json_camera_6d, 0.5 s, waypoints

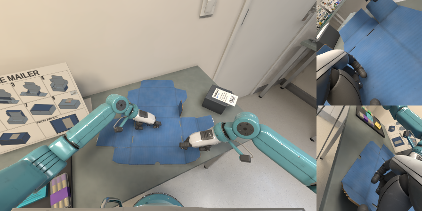R 139 178 536, -9 61 79, -99 -9 -4, 30, tips 16 15 107, 16 78 108, 6 44 74. L -49 114 651, 0 61 80, -99 8 -6, 30, tips 16 -16 107, 16 -78 107, 6 -44 74. Base. Head 0 52. Camera 582, 0 -62 -79
{"right": {"position": [0.139, 0.178, 0.536], "rotation": [-0.049, 0.790, -0.611, -0.995, -0.094, -0.043], "gripper": 0.030, "thumb": [0.016, 0.015, 0.107], "index": [0.016, 0.078, 0.108], "middle": [0.006, 0.044, 0.074]}, "left": {"position": [-0.049, 0.114, 0.651], "rotation": [0.102, 0.791, -0.603, -0.995, 0.081, -0.061], "gripper": 0.030, "thumb": [0.016, -0.016, 0.107], "index": [0.016, -0.078, 0.107], "middle": [0.006, -0.044, 0.074]}, "base": [0.000, 0.000, 0.000], "head": [0.000, 0.908]}

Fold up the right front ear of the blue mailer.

{"right": {"position": [0.085, 0.167, 0.523], "rotation": [-0.046, 0.786, -0.616, -0.994, -0.096, -0.048], "gripper": 0.028, "thumb": [0.016, 0.018, 0.106], "index": [0.016, 0.078, 0.107], "middle": [0.006, 0.044, 0.074]}, "left": {"position": [-0.050, 0.125, 0.663], "rotation": [0.097, 0.784, -0.613, -0.995, 0.077, -0.059], "gripper": 0.034, "thumb": [0.013, -0.014, 0.109], "index": [0.016, -0.082, 0.109], "middle": [0.006, -0.044, 0.074]}, "base": [0.000, 0.000, 0.000], "head": [0.000, 0.908]}
